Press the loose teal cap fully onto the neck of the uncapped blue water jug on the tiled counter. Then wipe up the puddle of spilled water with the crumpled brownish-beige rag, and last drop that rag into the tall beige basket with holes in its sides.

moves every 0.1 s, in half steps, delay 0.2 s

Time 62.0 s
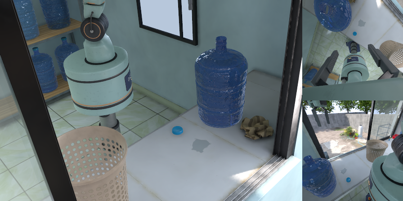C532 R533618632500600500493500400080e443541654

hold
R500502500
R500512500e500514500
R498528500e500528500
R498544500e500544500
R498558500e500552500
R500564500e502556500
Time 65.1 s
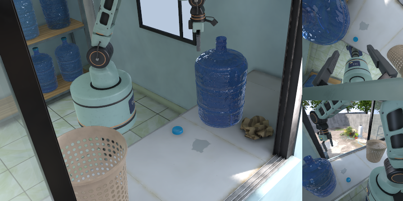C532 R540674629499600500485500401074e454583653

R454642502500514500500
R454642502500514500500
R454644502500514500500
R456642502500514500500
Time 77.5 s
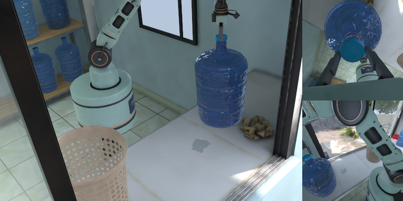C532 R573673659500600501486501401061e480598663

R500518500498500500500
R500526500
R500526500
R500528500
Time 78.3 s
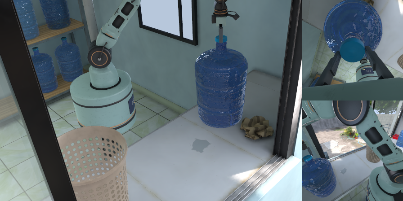C532 R573675659501600501486501401061e480598663

R500528500
R500518500
R500506500
R500498500
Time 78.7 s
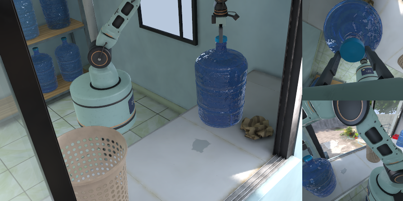C532 R573675659501600501486501401061e480598663

R500492500
R500490500
hold
hold
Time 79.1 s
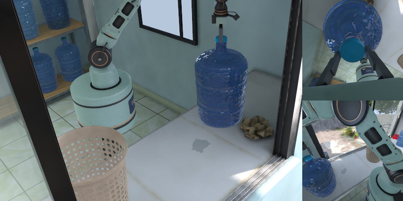C532 R573675659500600501486501401061e480598663

hold
R500490500498500500519
hold
hold
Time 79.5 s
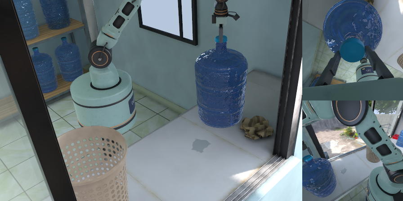C532 R573675659500600501486501401061e480598663

hold
hold
hold
hold
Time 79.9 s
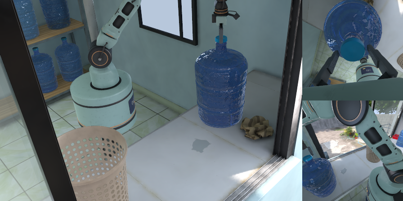C532 R573674659500600500486500401080e480598663

hold
hold
hold
R502470500502496496500
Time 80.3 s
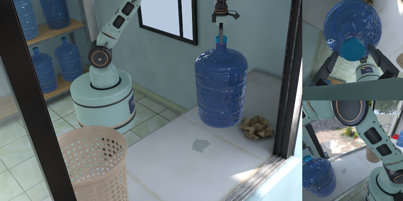C532 R573674659500600500486500401080e480598663

R500440496502492492500
R493416476502486488500
R480414447503484486500
R469438413505482484500
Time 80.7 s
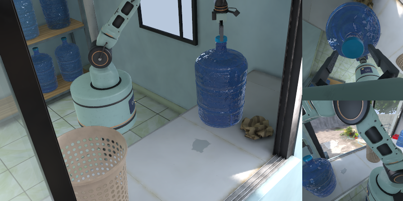C532 R573667659503600501490501401080e477596662

R460470386505482482500
R455506372505482482500
R455534372505480482500
R456560382505480482500
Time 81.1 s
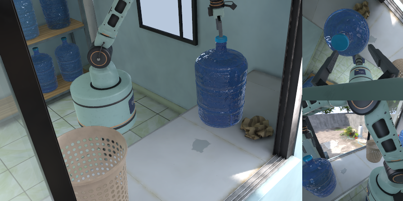C532 R567660643512599504500504400080e467589655

R460580392505480482500
R464596401503482482500
R470606407503482482500
R475614413503482482500
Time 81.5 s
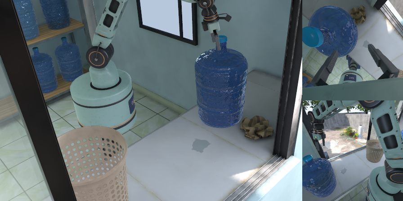C532 R561671625521597509512506401080e462587647

R485618421505482482500
R497624432505482482500
R510630442505482482500
R524634453503482482500
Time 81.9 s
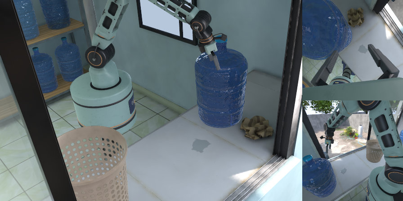C532 R558690611530595513523507403080e464590638

R537634465503480482500
R549634478503480482500
R559632486505482482500
R564632492505482482500e561600414
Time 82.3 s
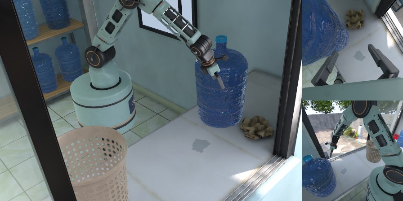C532 R563712605537591519534506406080e472600624

R566632495505482482500e557610416
R566632497505482480500e553620416
R566632497505482480500e547630416
R566630497505480480500e543640422
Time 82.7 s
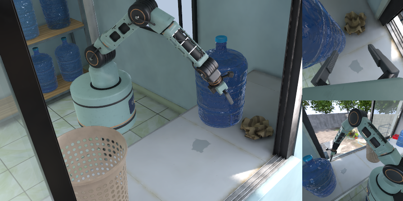C532 R574734604543587525544505410080e482617610

R566628497503480482500e539648429
R564624496503482482500e536650441
R560616496503484482500
R548596498505486486500
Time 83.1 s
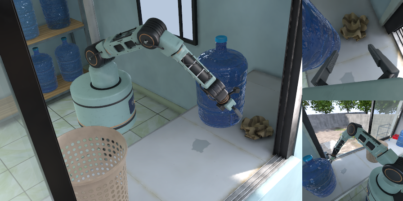C532 R584755603548582532554502416080e489640599

R538576499502490488500
R524546501
hold
hold
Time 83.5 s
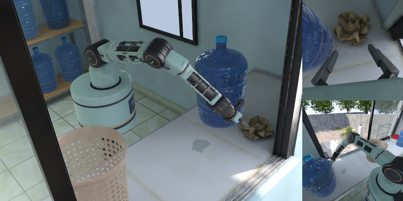C532 R591769602551578537559499419080e492657595

hold
R500500500
hold
R508506506
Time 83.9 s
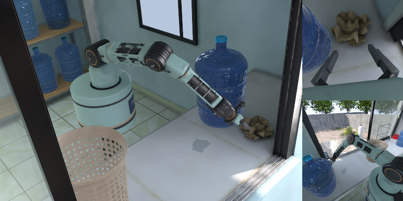C532 R591770602552577537559499419080e492659594

R525516519
R545530534
R562544546500502500500
R570554553
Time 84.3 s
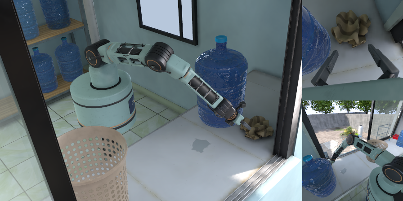C532 R596773605552577537559499419080e495662597

R568558551500504500500
R564560546
R558560542
R551560536
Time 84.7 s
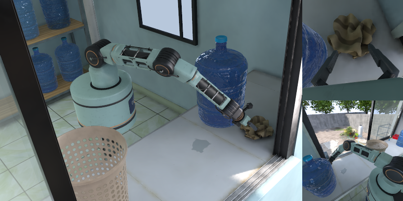C532 R606781613552577536558499419080e503674606

R543556532
R531546523498500500460
R519528515498500500490
R512516508500500500490
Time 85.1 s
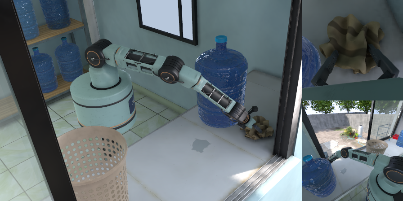C532 R613790618552578536558499419080e506690615

R508510506500500500490
R508512506
R510514506500500500490
R508512504500500500490
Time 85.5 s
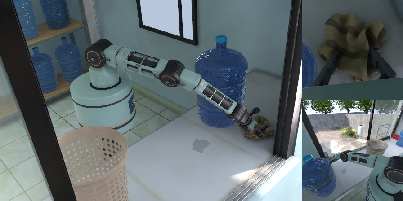C532 R615793619552578536558499419070e507695618

R506508502500500500490
R502504502500500500490
R500504502500500500490
hold
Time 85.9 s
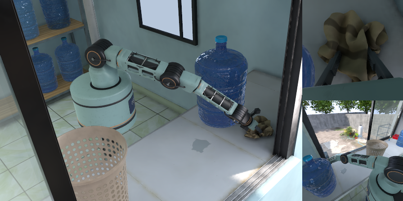C532 R616794620552578536558499419060e507699620

R500500502500500500490
R500500502500500500490
R500500502500500500490
R500498500500500500490
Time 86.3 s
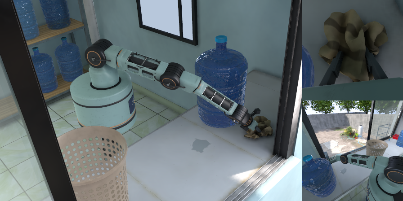C532 R616794620552578536558499419039e507699620

R500498500500500500490
R500498500500500500490
R498500500500500500490
R498498500500500500490
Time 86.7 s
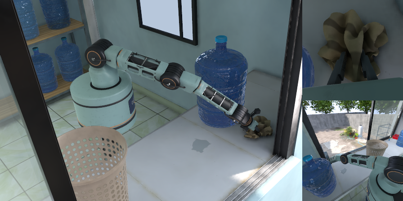C532 R616794620552578536558499419029e507699620

R500498500500500500490
R500498500500500500491
R500500500500500500490
R500500500500500500490
